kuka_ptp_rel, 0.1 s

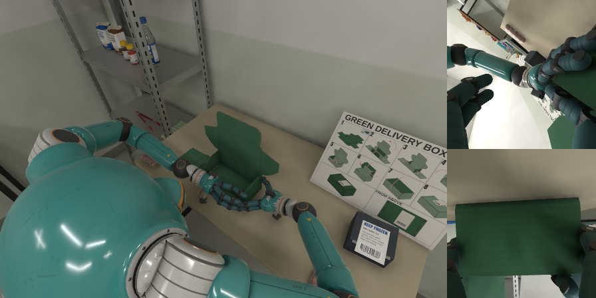R joints 39 57 -51 95 -44 42 -2, 421 -87 829, 6 94 -34, -100 6 0, 126, tips 0 -83 140, 12 74 146, -12 76 144. L joints 59 45 -81 117 -47 -7 44, 339 -112 899, 16 -97 -17, 80 23 -55, 70, tips 0 41 145, 12 -46 146, -12 -46 147. Torso joints 470. Base. Camera -14 -390 1573, 53 49 -70, 63 -78 -7

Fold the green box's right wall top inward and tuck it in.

R: GRIP(125.4)
L: PTP_REL {A1 -0.71, A2 -0.25, A3 0.55, A4 -0.56, A5 -0.40, A6 0.66, A7 -0.13}
L: GRIP(79.9)
